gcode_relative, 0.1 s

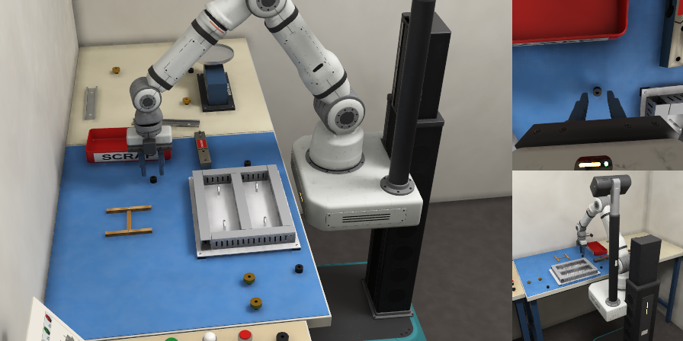R 561 80 887, 0 0 -100, -100 0 0, 35. Base. Camera 469 1637 1959, -9 -82 -57, -99 11 0

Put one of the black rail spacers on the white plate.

G91 G1 X0.4 Y-0.6 Z-3.7
